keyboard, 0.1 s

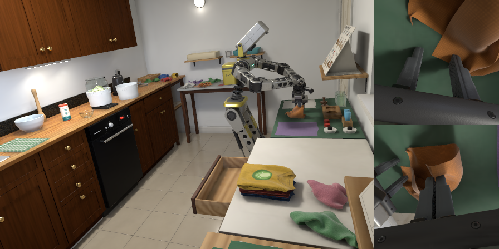R 718 597 1929, 16 93 33, -43 37 -82, 2. L 768 687 2064, -2 100 0, -93 -2 36, 36. Base. Camera 1501, -4 31 95, 99 14 0

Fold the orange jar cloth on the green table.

R> x2 L> a1 x5
